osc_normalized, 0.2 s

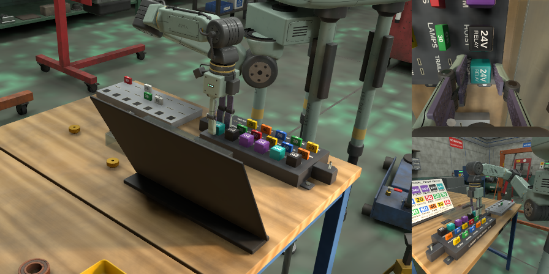R 491 203 921, 0 0 -100, 93 37 0, 37. Base. Camera 1104 1175 1487, -45 -76 -47, -87 49 5

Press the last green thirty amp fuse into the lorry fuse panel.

[0.000, 0.000, 0.000, 0.000, 0.000, 0.000, 0.35, 0.000, 0.000, 0.000]
